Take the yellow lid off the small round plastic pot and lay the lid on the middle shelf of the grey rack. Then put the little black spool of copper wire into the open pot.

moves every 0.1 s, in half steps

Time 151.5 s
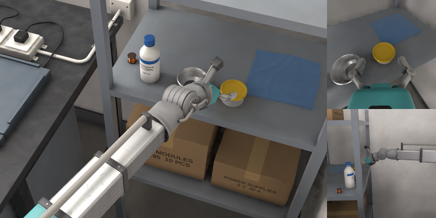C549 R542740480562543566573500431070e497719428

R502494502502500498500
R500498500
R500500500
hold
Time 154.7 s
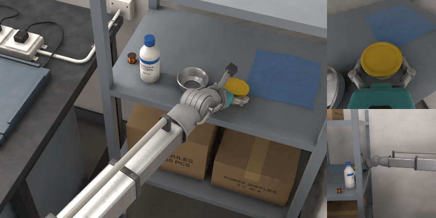C549 R552755489561545565573500431070e507733438

hold
hold
R502498500500500500490
R502498500500500500490
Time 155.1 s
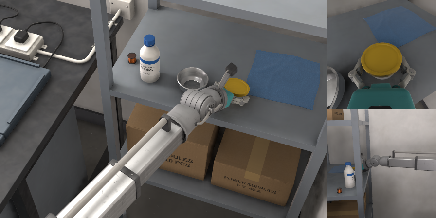C549 R553754489561545565573500431069e508733438

R500500500500500500490
R498500500500500500460
R498500500500500500490
R498504500498500502490
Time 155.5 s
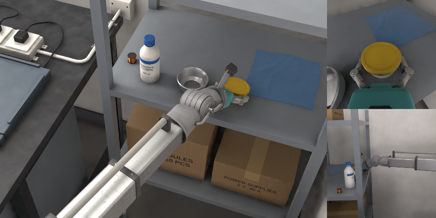C549 R553754489561545565573500431066e507733438

R498508498496500504490
R496512496494500506500
R496514496
R498512498496500504500
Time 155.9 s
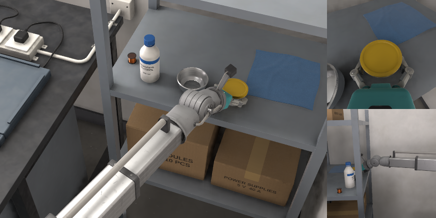C549 R552756488561547564573499432066e507733437

R500508500496500504500
R500508500
hold
hold
R500508500500502504514
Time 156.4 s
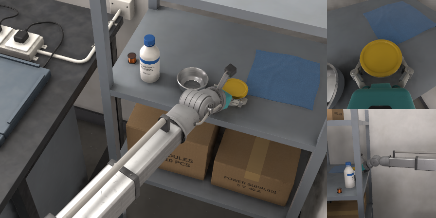C549 R551756487560548564573499432066e507733438

hold
hold
hold
R498500498
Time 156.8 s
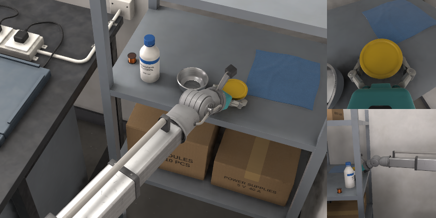C549 R551757487560549563572500431070e507733438

R494500494
R485496483
R473494471502500498500
R466490463506500494500
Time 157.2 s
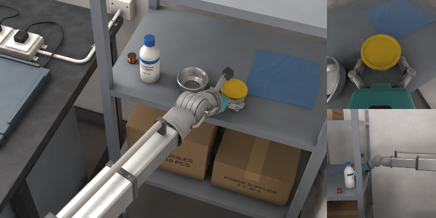C549 R548756484560549563572500431070e504732434

R464486462508500492500
R473486471506500494500
hold
hold
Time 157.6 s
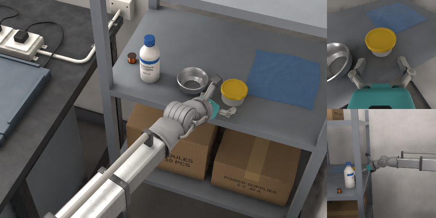C549 R543754478562544565572500431070e497732427

hold
hold
R498492496512504506460
R496486492527510515460
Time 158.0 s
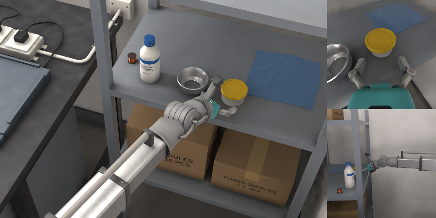C549 R543754478562543565572501431070e497733426

R496478488541514524460
R496474488551518532460
R498476490556520540461
R498484492556522548500
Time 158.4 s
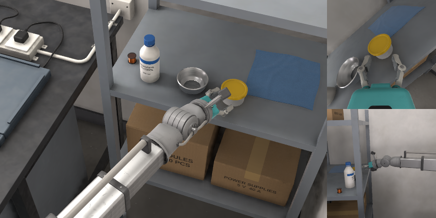C549 R542748475562533571556545431043e496733422

R500494496554524558500
R500502502553524564500
R502506504553524568500
R500506502549524566500
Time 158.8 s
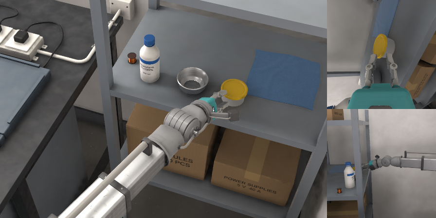C549 R542748475560532573513587452021e497733421

R500506500542520556500
R500504500528514541500
R502502500515508523500
hold
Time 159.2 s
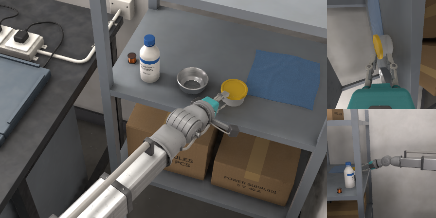C549 R542749475558534574480594473021e498732421

R500502500
hold
R500500502
R506500508
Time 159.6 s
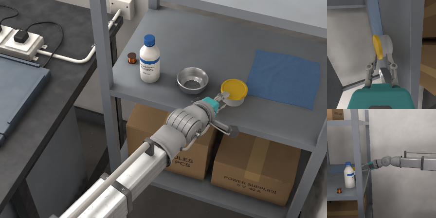C549 R542749475558534574479594474021e498733421

R511504514498500502500
R513504519
R513500517
R509494512502500496500
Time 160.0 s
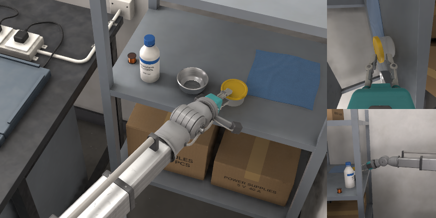C549 R545750479558535574478594473021e501733424

R506488506504500494500
R502486502506500494500
R500486500506500496500
R500492500504500498500
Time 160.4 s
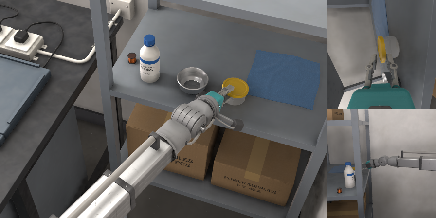C549 R546748480559530575482595476021e501733425

hold
R500498500
hold
hold
hold
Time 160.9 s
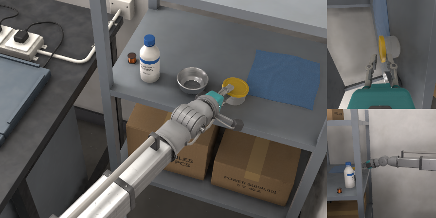C549 R546747480559529575482596477021e501733424

R500500500500500500487
hold
hold
hold
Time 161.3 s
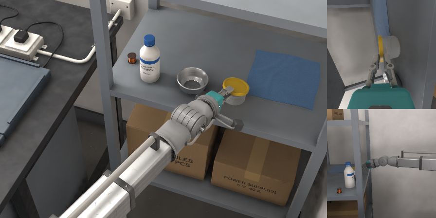C549 R546747480559529575482596477010e501733424

hold
R500498500500500500497
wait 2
R500500500
hold
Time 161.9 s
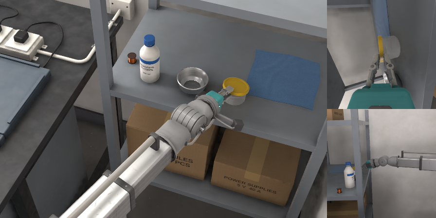C549 R546747480559529575482596477009e501733424

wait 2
R500498500
R500492500504500496500
R500482500508500494500
R500472500512500491500
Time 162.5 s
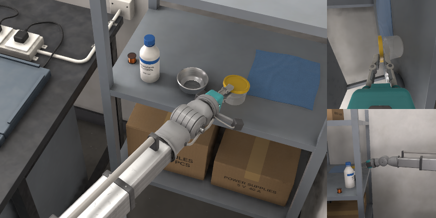C549 R546744480560524576485597481009e501733424

R500466500517500487500
R500468500514500489500
R500478500510500492500
R500488500
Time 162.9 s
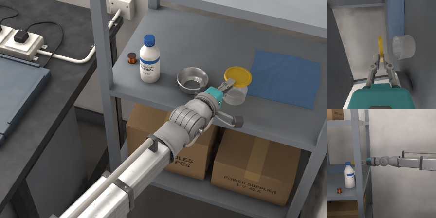C549 R546739480562513578492599490009e500733423

R500494500502500498500
hold
hold
R512500491500502500500
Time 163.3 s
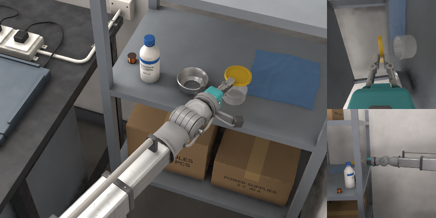C549 R546739480562512578493599491009e500733423

R529500479500504500500
R554502464500508502500
R570504453498510502500
R572510451494512504500
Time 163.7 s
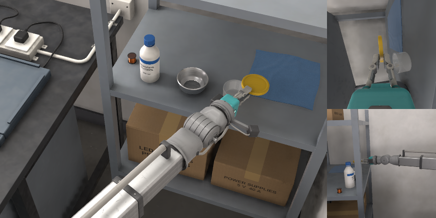C549 R558739471566514574491599490009e508733419

R564520457492510508500
R541534472485506515500
R521546487479504519500
R506544496479502519500
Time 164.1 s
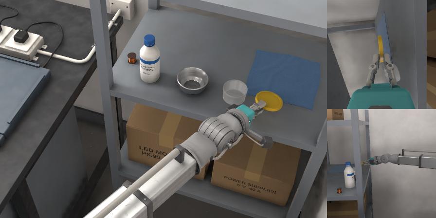C549 R566746466567527569481596481009e515733416

R502536498483500515500
R500524498490500512500
R500514500494500506500
hold
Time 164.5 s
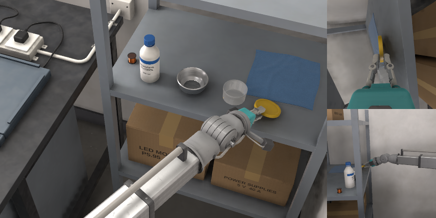C549 R566752466564539566473592472009e517733417

hold
hold
R500502500500500502506
hold
R500502500498500502500
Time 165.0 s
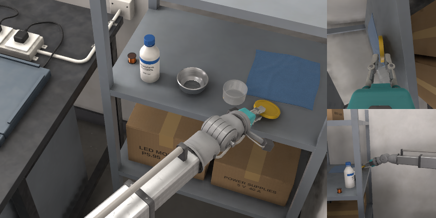C549 R566752466564540566472592472015e517733417

R500504500
R500506500496500502500
R498506498
R492504494498500502500
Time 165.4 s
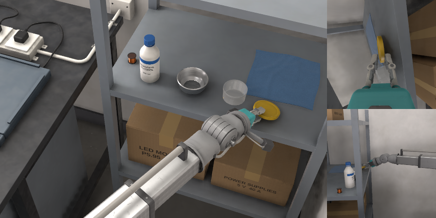C549 R566753466564542565471591470015e517733417

R487502487
R485498483
R485496483502500498500
R490496490
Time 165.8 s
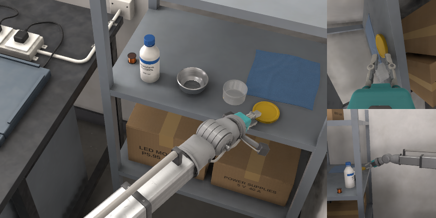C549 R562753462564541565471591470015e514733414

hold
hold
R500498500
R500488500e500490500
R500472500e500472502
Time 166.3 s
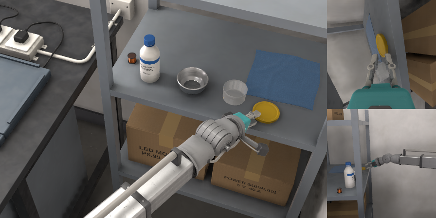C549 R562752462564541565471591470015e514732414

R500458500e500460500
R500452500e500456500
R500454500e500456500
R500464500e500464500
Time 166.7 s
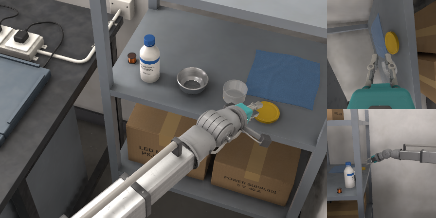C549 R562744462564541565471591471015e514722414

R500480500e500482500
hold
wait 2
R500500500
R500500500500500500527
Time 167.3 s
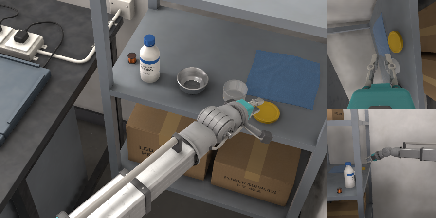C549 R562740462564541565471591470015e514720414

R490502502498500498500
R476504501494498496500
R448506500486494493500
R424508501478490489500
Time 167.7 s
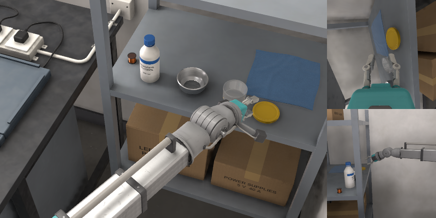C549 R559741463564542564474591467031e509720414

R404512502475488485500
R396514500471488485500
R394514500471486485500
R392514504471486483500
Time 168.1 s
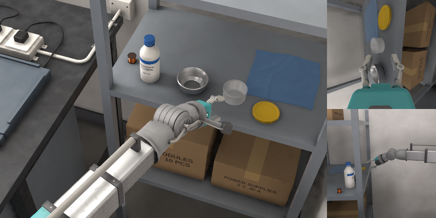C549 R537743463563548561487584447042e489720414

R394514508471488483500
R393512512469488483500
R393510516467488483500
R395510520469490485500
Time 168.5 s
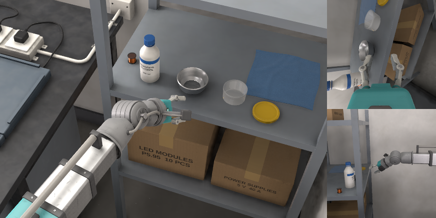C549 R511746465565553554506568427042e467720417

R397510520469490485500
R395508520467488485500
R395508524467490487500
R397508526469492487500
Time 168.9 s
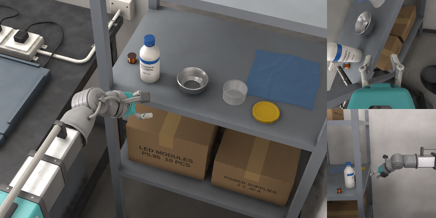C549 R488748470568558545518547413042e446720424

R397508530469492487500
R397506532469492487500
R399506534469492487500
R400506536468494489500
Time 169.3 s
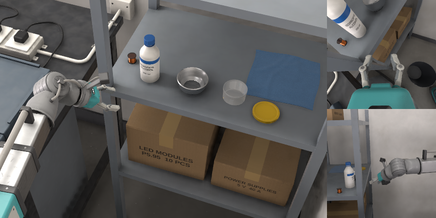C549 R465749476572560535527522406042e426720435

R406504544470496491500
R414504555476500493500
R429502569484504495500
R445502582490508498500
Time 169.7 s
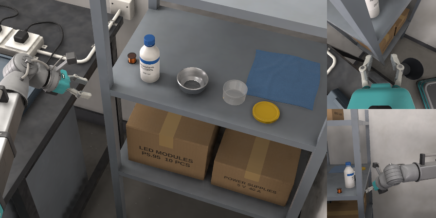C549 R446750488575561525528503404042e408720452

R466502589494514500500
R488500594496518500500
R514498595498522498500
R532496591500524498500
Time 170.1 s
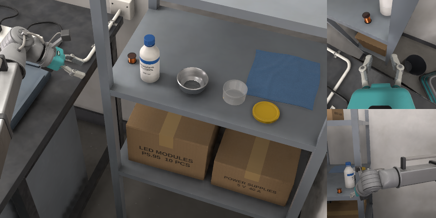C549 R443750508578561512516500401042e404720478

R545496580500522498500
R553496564500520498500
R564494543500518496500
R575494525500514496500
